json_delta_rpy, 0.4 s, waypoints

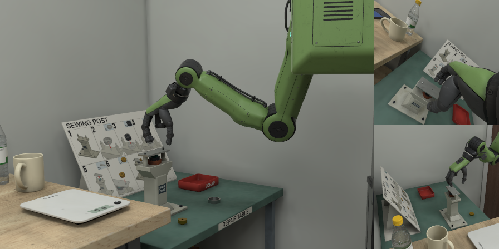R 501 -291 1018, 1 -5 -100, 90 -44 3, 57, tips 15 11 124, 23 83 125, 6 83 125, -10 40 66. Base. Camera 161 1093 1265, 18 -97 -14, -98 -18 -2

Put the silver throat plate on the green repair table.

{"arm": {"position": {"x": 18.7, "y": -16.5, "z": -9.9}, "rotation": {"roll": -0.3, "pitch": -0.1, "yaw": -1.4}, "thumb": {"thumb_x": 0.1, "thumb_y": 0.1, "thumb_z": 0.0}, "index": {"index_x": 0.0, "index_y": -0.2, "index_z": 0.0}, "middle": {"middle_x": 0.0, "middle_y": 0.1, "middle_z": 0.0}, "ring": {"ring_x": 0.0, "ring_y": -0.2, "ring_z": 0.1}}}
